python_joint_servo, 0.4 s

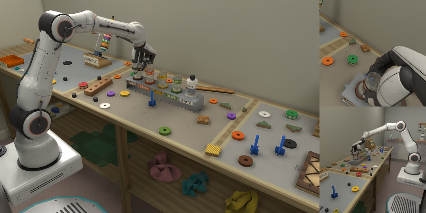R joints -4 23 86 17 45 -39, 741 150 926, -5 20 -98, 95 30 1, 36, tips 21 36 176, 34 94 178, 8 93 176, -15 61 80, -31 60 73. Torso joints 375. Base. Camera -230 -932 1518, 63 59 -50, 69 -73 1
arm.servo_j([-0.067, 0.403, 1.507, 0.300, 0.784, -0.677])
arm.gripper.move(0.036)
arm.move_thumb(0.021, 0.036, 0.176)
arm.move_index(0.034, 0.094, 0.178)
arm.move_middle(0.008, 0.093, 0.176)
arm.move_ring(-0.015, 0.061, 0.080)
arm.move_little(-0.031, 0.060, 0.073)
torso.move(0.375)
base.move(0.000, 0.000, 0.000)

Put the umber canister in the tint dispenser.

arm.servo_j([-0.088, 0.456, 1.429, 0.170, 0.865, -0.605])
arm.gripper.move(0.022)
arm.move_thumb(0.024, 0.072, 0.165)
arm.move_index(0.031, 0.075, 0.172)
arm.move_middle(0.008, 0.079, 0.171)
arm.move_ring(-0.015, 0.061, 0.079)
